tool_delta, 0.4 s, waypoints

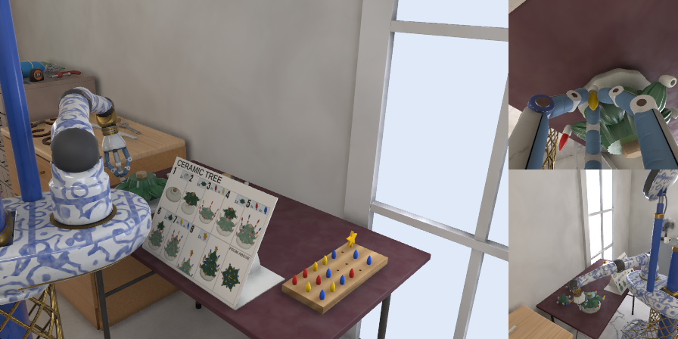R -496 680 1659, 20 97 -17, 95 -23 -19, 13, tips 0 -15 146, 13 7 146, -12 7 146. Base. Camera 1514, 0 37 93, 100 -1 0

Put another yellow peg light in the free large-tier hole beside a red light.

R499500470500500500515t500492500i505503500m493504500 B500500500
